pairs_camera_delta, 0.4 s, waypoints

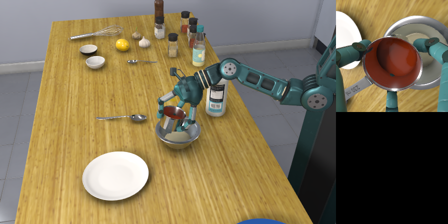R 13 20 1193, -47 73 50, 87 28 41, 70, tips 0 -42 152, 39 22 152, -38 22 152. Camera 1749, 0 -80 -61

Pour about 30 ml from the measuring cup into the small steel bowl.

position x=-13 y=-3 z=-10 rotation rx=-7.0 ry=-9.2 rz=+12.0 grip=-15 thumb thumb_x=+0 thumb_y=+9 thumb_z=-2 index index_x=-20 index_y=-7 index_z=-5 middle middle_x=+20 middle_y=-6 middle_z=-4
